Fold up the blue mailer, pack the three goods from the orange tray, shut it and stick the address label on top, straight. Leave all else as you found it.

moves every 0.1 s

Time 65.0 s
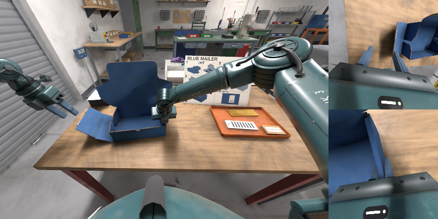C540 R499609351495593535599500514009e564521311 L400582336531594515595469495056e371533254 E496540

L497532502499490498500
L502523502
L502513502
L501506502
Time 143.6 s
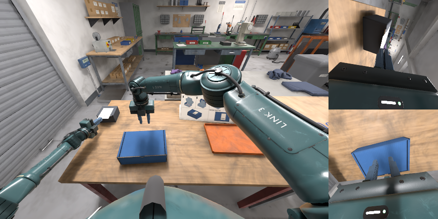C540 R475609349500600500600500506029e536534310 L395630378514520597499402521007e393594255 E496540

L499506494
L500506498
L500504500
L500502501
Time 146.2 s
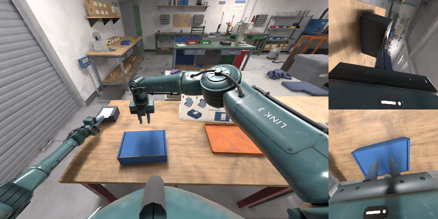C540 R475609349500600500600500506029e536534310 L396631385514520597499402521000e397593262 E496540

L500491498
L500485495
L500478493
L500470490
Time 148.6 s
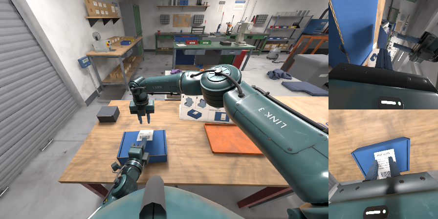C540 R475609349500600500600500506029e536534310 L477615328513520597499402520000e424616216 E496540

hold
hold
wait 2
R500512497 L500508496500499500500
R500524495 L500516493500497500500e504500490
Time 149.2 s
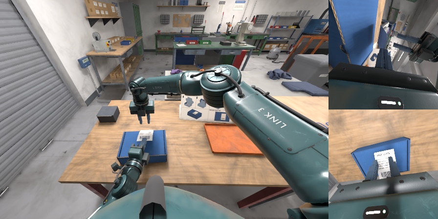C540 R475611348500600500600500506029e536535310 L477617328513520597499402521000e425616215 E496540

R501533493 L500520492e498499494
R501537493 L500519493e492498499
R500534495 L500517494e491498501
R500529497 L501514495e495498499
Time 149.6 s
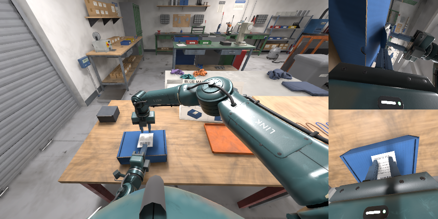C540 R475624346500600500600500506029e535543310 L477624325511520597499402521000e423615214 E496540

R501521499 L501508497
R501515500
hold
R500502500
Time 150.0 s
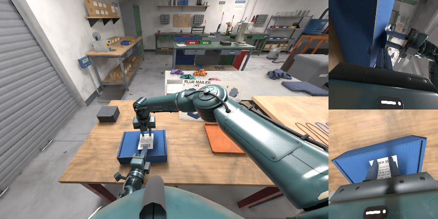C540 R475632346500600500600500506029e534547310 L477627324511520597499402520000e423615213 E496540

Le490499508
Le480497518
Le478496522
L500500499500500500510e479495522
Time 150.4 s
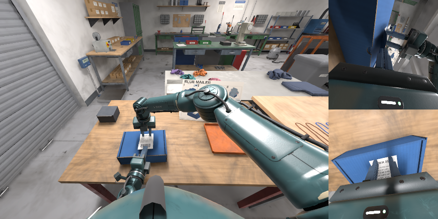C540 R475632345500600500600500506029e534547310 L477627324511520597499402520000e416614219 E496540

Le485496516
L499499500
L499498496
L499497491
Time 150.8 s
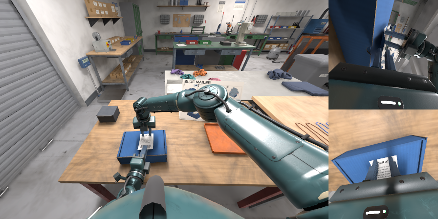C540 R475632346500600500600500506029e534547310 L477626323511520597499402520010e412612223 E496540

L496496483
L493495477
L481493480
L465492488
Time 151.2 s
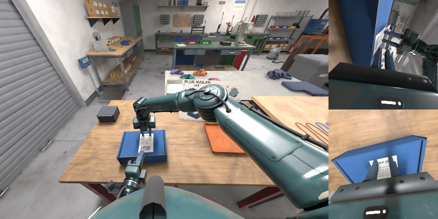C540 R475632346500600500600500506029e534547310 L473624315511520597499402520010e407609217 E496540

R500498500 L455493497497500500500
R500492498 L453494505494500499540
R500491489e505485502 L453494509491500499540e457463511
R502496478e508483503 L453493510490500499540e457457515
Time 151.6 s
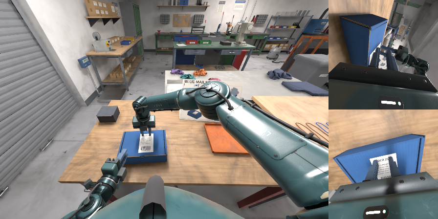C540 R475630343500600500600500506029e535544310 L453621315511528595498404529023e389595217 E496540

R502504480 L453493512490499500540
R501511491 L453492514489499500540
R500510499 L454492515489500499539
L455491516489500499500
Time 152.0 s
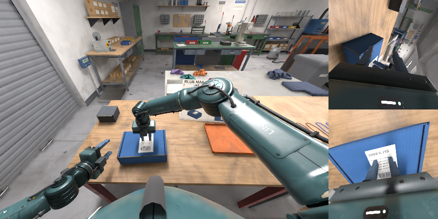C540 R476632338500600500600500506029e537543311 L433617321512543590497410543059e373574223 E496540

R499499499 L461492514491499499500
R500493498 L472494510493500500500
R500492489 L485497505496500500500
R501495478 L495499501
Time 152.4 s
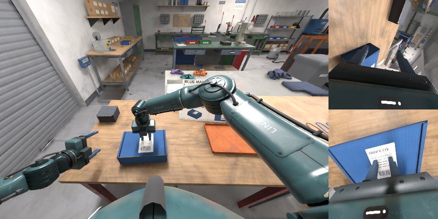C540 R476630337500600500600500506029e538541311 L421614326512552585497415552080e368559226 E496540

R502504480
R501510492
R500510498
hold
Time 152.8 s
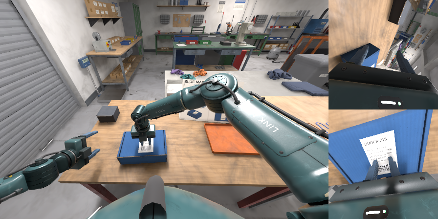C540 R476632331500600500600500506029e538540311 L420614326512552585496415552080e368559227 E496540

R500499499
R500494498
R501492489
R502495478
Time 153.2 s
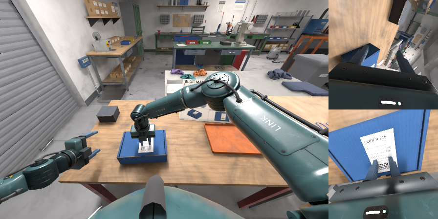C540 R477630329500600500600500506029e539538311 L420615326512552585496415553080e368559226 E496540

R501503480
R500511491
R500510498
R500504500
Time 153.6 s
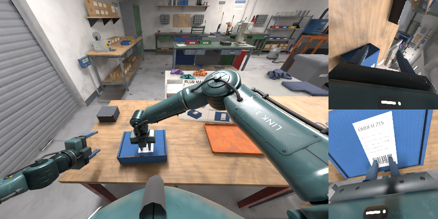C540 R477633324500600500600500506029e539538311 L420614326512552585496415552080e368559227 E496540

R500499500
R500492500500500500540
R502477506500500500540
R504464514500500500540
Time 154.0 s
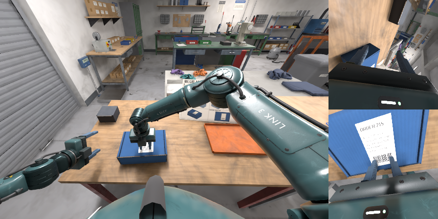C540 R477630324500600500600500506035e540535311 L420615326512552585496415553080e368559226 E496540

R505459519500500500540
R505458519
R505464516
R504474512
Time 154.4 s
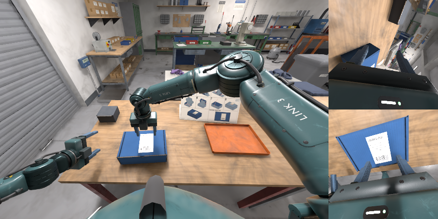C540 R479611332500600500600500506075e545526311 L420614326512552585496415552080e368559226 E496540

R502486507
R500494503
hold
R500500500
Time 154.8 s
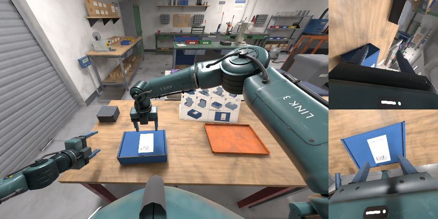C540 R480607334500600500600500506079e546525311 L420614326512552585496415553080e368559226 E496540

hold
hold
hold
hold
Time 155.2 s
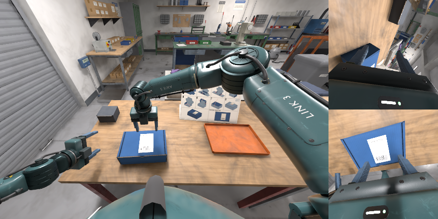C540 R480607334500600500600500506079e546525311 L420614326512552585496415552080e368559226 E496540

hold
hold
hold
hold
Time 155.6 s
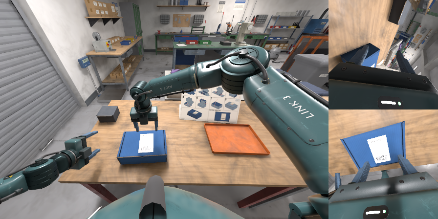C540 R480607334500600500600500506079e546525311 L420614326512552585496415552080e368559226 E496540

done
